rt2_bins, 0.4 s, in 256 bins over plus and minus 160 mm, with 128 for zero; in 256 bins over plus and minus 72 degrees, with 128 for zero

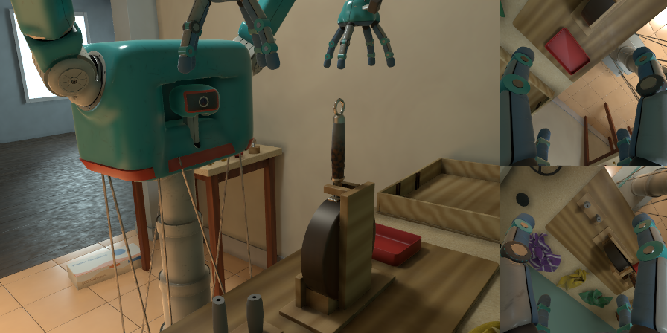R 462 -267 492, 0 0 -100, 0 100 0, 126, tips 0 -73 123, 72 0 123, 0 72 123, -72 0 123. L 428 177 473, 0 0 -100, 0 -100 0, 126, tips 0 73 123, 73 0 123, 0 -73 123, -73 0 123. Base. Camera 836 -669 500, -63 73 -26, 77 64 -4

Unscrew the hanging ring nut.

0 127 128 124 128 128 130 0 128 130 128 126 128 128 128 126 128 130 128 128 128 126 128 128 128 125 0 128 126 128 126 128 128 128 130 128 130 128 128 128 128 128
